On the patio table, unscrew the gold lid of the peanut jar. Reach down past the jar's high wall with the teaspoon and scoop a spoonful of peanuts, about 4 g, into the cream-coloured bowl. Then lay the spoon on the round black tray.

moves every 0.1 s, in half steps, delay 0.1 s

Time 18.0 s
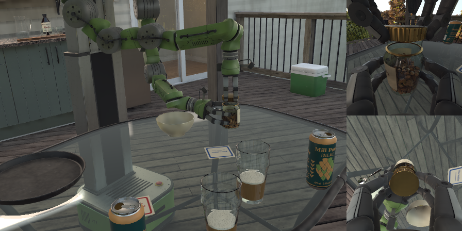C519 R557596578500600500487500401045t519470646i518531646m482532646r482469646e482535598 L557615578588517456455500411066t519541646i518458646m482458646r482540646e477590678

Ri502453477m502453477r502546478
Ri502453477m502453477r502546478
Ri502453477m502453477r502546478
Ri502453477m502453477r502546478
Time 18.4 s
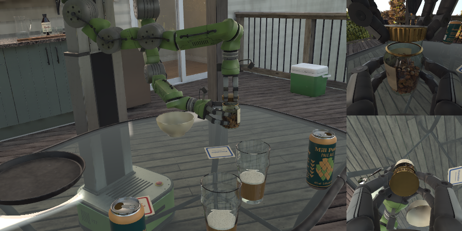C519 R557596578500600500487500401045t519470646i518531646m482532646r482469646e482535598 L557615578588517456455500411066t519541646i518458646m482458646r482540646e477590678

Ri502453477m502453477r502546478
Ri502453477m502453477r502546478
Ri502453477m502453477r502546478
Ri502453477m502453477r502546478
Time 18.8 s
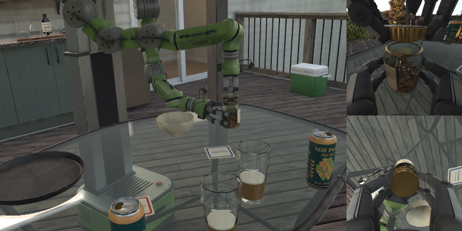C519 R557596578500600500487500401045t519470646i518531646m482532646r482469646e482535598 L557615578588517456455500411066t519541646i518458646m482458646r482540646e477590678

Ri502453477m502453477r502546478
Ri502453476m502453476r502546478
Ri502453476m502453476r502546478
Ri502453477m502453477r502546478
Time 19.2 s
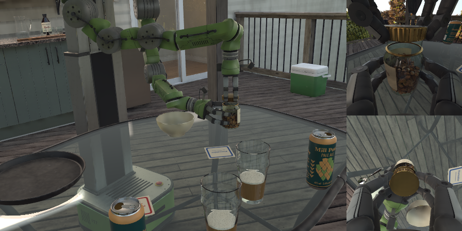C519 R557596578500600500487500401045t519470646i518531646m482532646r482469646e482535598 L557615578588517456455500411066t519541646i518458646m482458646r482540646e477590678

Ri502453477m502453477r502546478
Ri502453477m502453477r502546478
Ri502453476m502453476r502546478
Ri502453476m502453476r502546478
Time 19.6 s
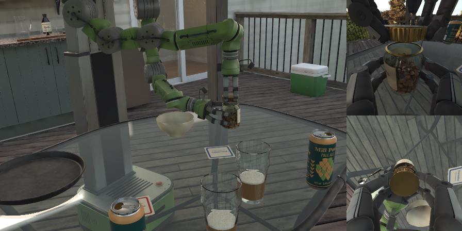C519 R557596578500600500487500401045t519470646i518531646m482532646r482469646e482535598 L557615578588517456455500411066t519541646i518458646m482458646r482540646e477590678

Ri502453476m502453476r502546478
Ri502453477m502453477r502546478
Ri502453477m502453477r502546478
Ri502453476m502453476r502546478
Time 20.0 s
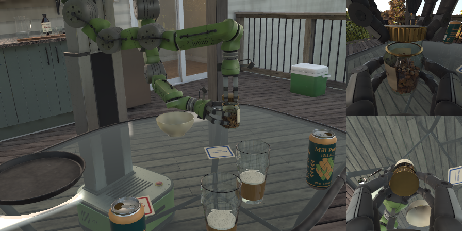C519 R557596578500600500487500401045t519470646i518531646m482532646r482469646e482535598 L557615578588517456455500411066t519541646i518458646m482458646r482540646e477590678

Ri502453476m502453476r502546478
Ri502453476m502453476r502546478
Ri502453477m502453477r502546478
Ri502453477m502453477r502546478
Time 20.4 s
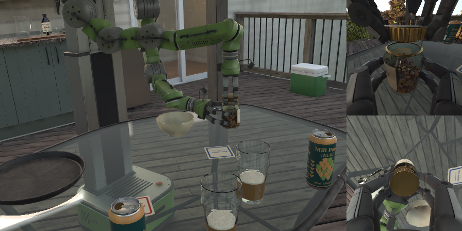C519 R557596578500600500487500401045t519470646i518531646m482532646r482469646e482535598 L557615578588517456455500411066t519541646i518458646m482458646r482540646e477590678

Ri502453476m502453476r503546478
Ri502453476m502453476r503546478
Ri503453476m503453476r503546478
Ri503453477m503453477r503546479
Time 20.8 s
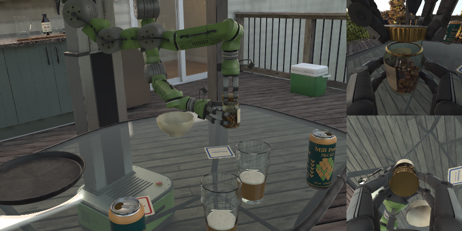C519 R557596578500600500487500401045t519470646i518531646m482532646r482469646e482535598 L557615578588517456455500411066t519541646i518458646m482458646r482540646e477590678

Ri503453477m503453477r503546479
Ri503453476m503453476r503546478
Ri503453476m503453476r503546478
Ri503453476m503453476r503546478
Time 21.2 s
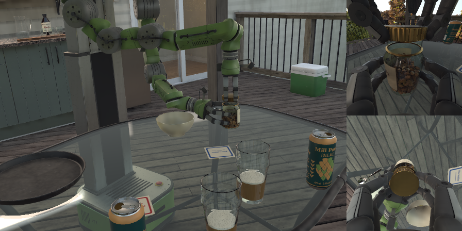C519 R557596578500600500487500401045t519470646i518531646m482532646r482469646e482535598 L557615578588517456455500411066t519541646i518458646m482458646r482540646e477590678

Ri503453477m503453477r503546479
Ri503453477m503453477r503546479
Ri503453476m503453476r503546478
Ri503453476m503453476r503546478
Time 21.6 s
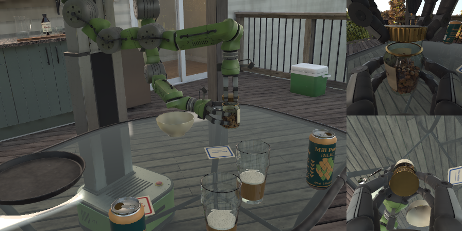C519 R557596578500600500487500401045t519470646i518531646m482532646r482469646e482535598 L557615578588517456455500411066t519541646i518458646m482458646r482540646e477590678

Ri503453476m503453476r503546478
Ri503453476m503453476r503546478
Ri503453477m503453477r503546479
Ri503453477m503453477r503546479
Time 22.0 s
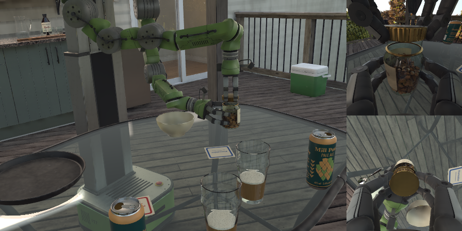C519 R557596578500600500487500401045t519470646i518531646m482532646r482469646e482535598 L557615578588517456455500411066t519541646i518458646m482458646r482540646e477590678

Ri503453476m503453476r503546478
Ri503453476m503453476r503546478
Ri503453476m503453476r503546478
Ri503453476m503453476r503546478
